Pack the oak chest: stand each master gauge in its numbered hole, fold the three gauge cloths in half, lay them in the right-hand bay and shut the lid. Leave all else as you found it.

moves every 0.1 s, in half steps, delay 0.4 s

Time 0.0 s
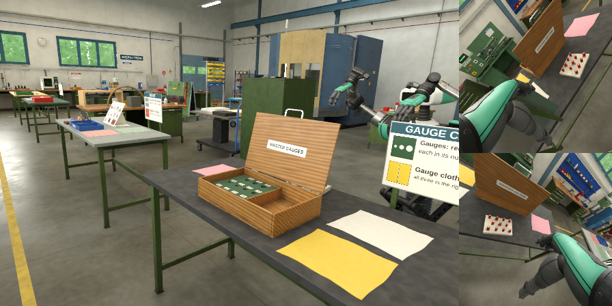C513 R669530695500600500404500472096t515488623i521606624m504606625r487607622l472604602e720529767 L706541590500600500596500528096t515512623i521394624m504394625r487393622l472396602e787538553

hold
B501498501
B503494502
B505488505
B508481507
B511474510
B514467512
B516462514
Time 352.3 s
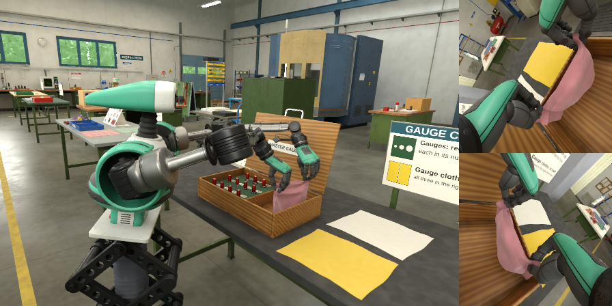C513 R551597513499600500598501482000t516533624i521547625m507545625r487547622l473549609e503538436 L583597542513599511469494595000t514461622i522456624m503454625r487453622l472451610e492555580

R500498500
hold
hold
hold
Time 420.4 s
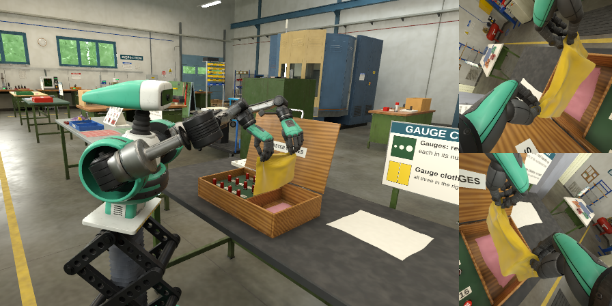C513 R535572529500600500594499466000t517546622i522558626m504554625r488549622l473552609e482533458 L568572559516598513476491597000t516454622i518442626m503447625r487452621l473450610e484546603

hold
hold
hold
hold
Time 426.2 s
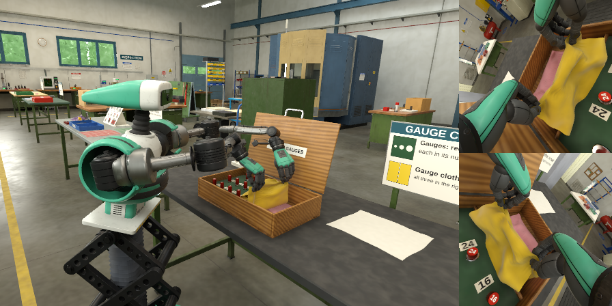C513 R530607537500600500594500466000t517546622i522558626m504554625r488549622l473552609e487552463 L563607566516598513476491597000t516454622i518442626m503447625r487452621l473450610e476559615

R517510476 L515510481
R516512478 L517510479
R516514478499500498500 L517510479499500498500
R516516478e503518485 L517512479498500497500
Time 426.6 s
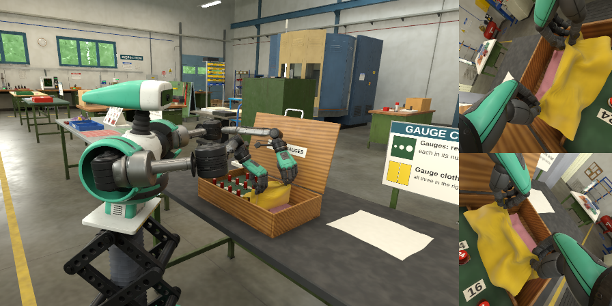C513 R533609534500600500594500466000t517546622i522558626m504554625r488549622l473552609e488556460 L565609562516598513476491597000t516454622i518442626m503447625r487452621l473450610e479559613

R516518478498500497500e503518488 L515516481498500497500
R515518481498500497500e501516489 L514518482498500497500
R514518482496500495500 L514516482496500495500
R514520482495500496500 L514518482496502495500
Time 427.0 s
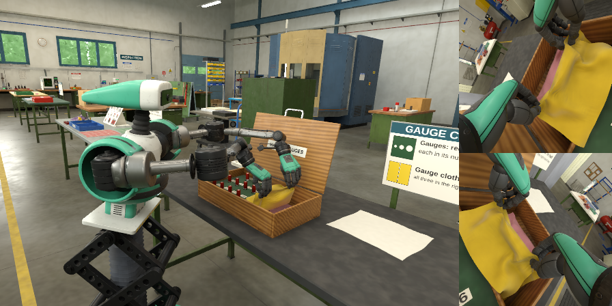C513 R537611529500600499594500466000t517546622i522558626m504554625r488549622l473552609e489557456 L569611558516598513476491597000t516454622i518442626m503447625r487452621l473450610e482560609

R514518482495500496500 L515520481496502495500
R514518482 L515520483
R512520483496500495500e500518487 L513522485495500496500
R511524484496500495500e501522492 L512522486495502496500
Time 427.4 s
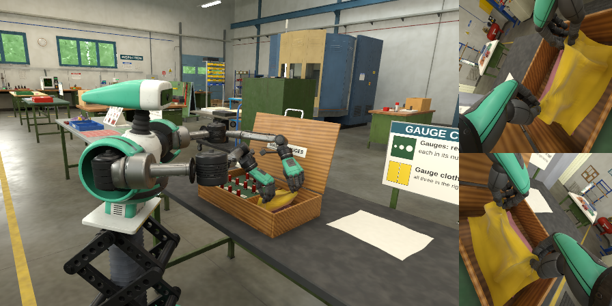C513 R539614525502600498594498466000t517546622i522558626m504554625r488549622l473552609e489560454 L572614554518598511476494597000t516454622i517442626m503447625r487452621l473450610e484562606

R509526485495500496500 L510524487496502495500
R510524487495500496500 L510524487496502495500
R509524488494500495500 L509524488495502494500
R507524489496500495500 L508522491494500495500
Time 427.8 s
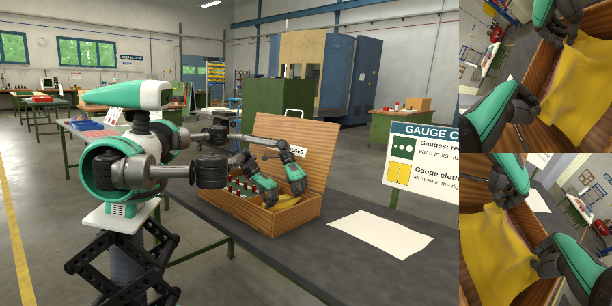C513 R543619521505600494594494466000t517546622i522558626m504554625r488549622l473552609e489562452 L575619550520598507477498597000t516454622i517442626m503447625r487452621l473450610e486564604

R504518492498500497500 L507518492
R504510495498500497500 L505512496499500498500
R500504497 L503504498
hold
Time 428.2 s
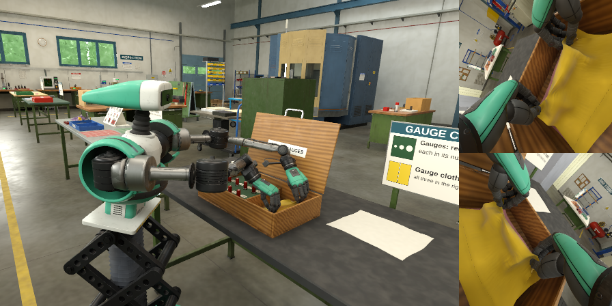C513 R545624518507599490594490466000t517546622i522558626m504554625r488549622l473552609e489565452 L577624547524597504478501598000t516454622i517442626m503447625r487452621l473450610e487568602

hold
hold
hold
hold
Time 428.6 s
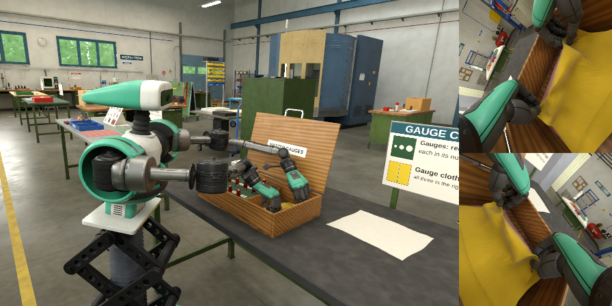C513 R546626517509599489593488466000t517546622i522558626m504554625r488549622l473552609e489566452 L578627547524597503478503598000t516454622i517442626m503447625r487452621l473450610e488570601

R500498500
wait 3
R497496502 L498496501
R495490504501500502500 L496492505
R492482509 L493484511501500502500e496484508
R487476513502500503500 L490476513502500503500
R484472518504500502500 L488472514504500502500
R484470518504500502500 L487472515504500502500
R485470517502500503500 L487474515502498503500
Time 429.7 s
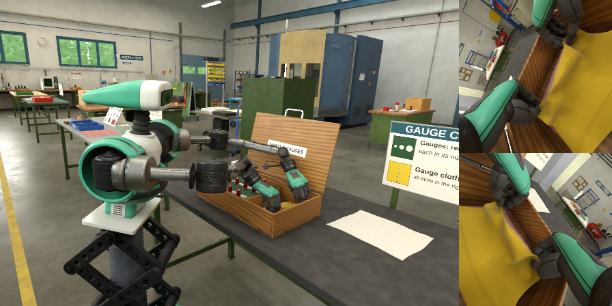C513 R545625518508599490593489466000t517546622i522558626m504554625r488549622l473552609e489565452 L578626547524597503478503598000t516454622i517442626m503447625r487452621l473450610e488569602

R485470517504500505500 L488472517502498503500
R485472517 L486474518505500504500
R484472518504500502500 L486474518505500504500
R482476522502500503500 L486476518
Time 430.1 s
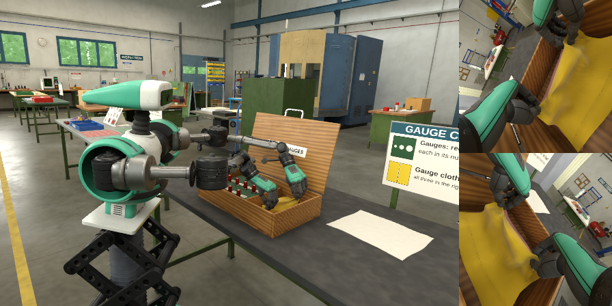C513 R542620522507599492593491466000t517546622i522558626m504554625r488549622l473552609e489563453 L575620550523597505478500598000t516454622i517442626m503447625r487452621l473450610e486566604

R480478523504500505500 L485480519502498503500
R478482524504500505500 L484482522505498504500
R478484524504500502500 L483484524
R477486526504500502500 L483486521505500504500
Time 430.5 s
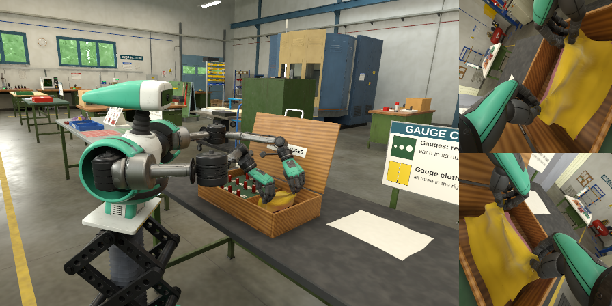C513 R539614525505600495594493465000t517546622i522558626m504554625r488549622l473552609e489561455 L573615554520598508477497597000t516454622i517442626m503447625r487452621l473450610e484563607

R477484526505500504500 L483486521
R477486526 L483486521504500505500
R478490527502500503500 L484488522504498505500
R478500527 L485496519
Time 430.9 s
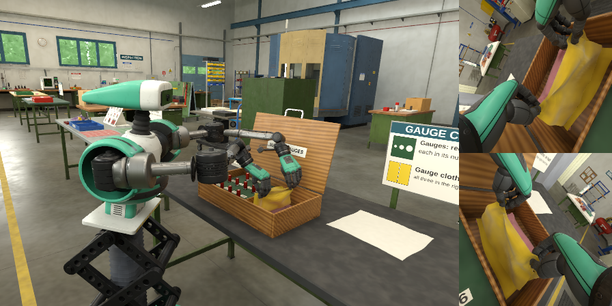C513 R535611531503600497594497465000t517546622i522558626m504554625r488549622l473552609e489560458 L569611558519598510476495597000t516454622i517442626m503447625r487452621l473450610e482562610

R482510522501500502500 L488506514
R491520507 L498514504
R504522492499500498500 L508520491499500498500
R514522479 L515522481498502497500e513502487
